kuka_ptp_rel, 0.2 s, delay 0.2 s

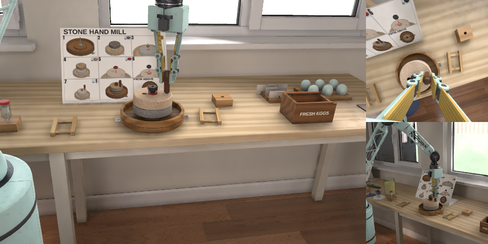R joints 51 27 110 0 43 156, 464 -528 165, 0 0 -100, -44 -90 0, 23. Torso joints 7. Base. Camera -761 -343 586, 88 -18 -43, -18 -98 4

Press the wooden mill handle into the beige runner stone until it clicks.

PTP_REL {A1 0.00, A2 0.09, A3 0.08, A4 0.00, A5 -0.18, A6 0.00}
GRIP(0.0)
